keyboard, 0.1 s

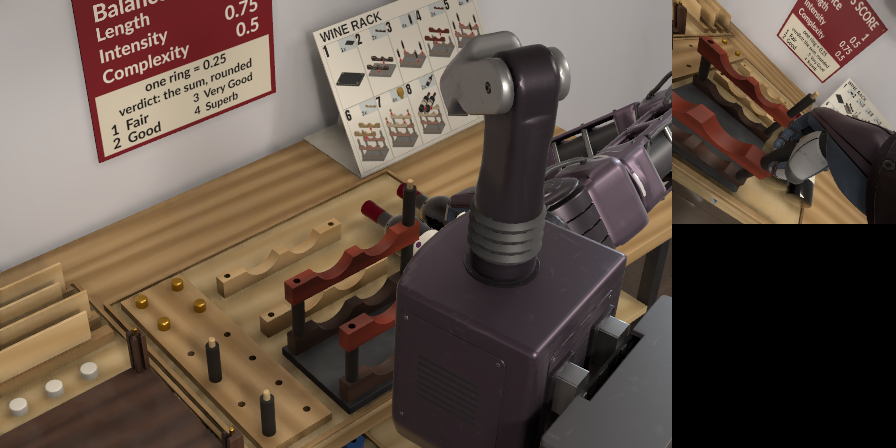R 190 1002 1266, -2 100 1, -64 -2 77, 18, tips 11 22 104, 20 51 105, 5 54 105, -9 35 47, -18 35 43. Base. Camera 1209, 0 61 79, 100 1 0

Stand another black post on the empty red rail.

> d1 r10 s1 z17 thumb 1 -1 0 index 0 1 0 middle 0 1 0 ring 0 0 2 little 0 -1 3
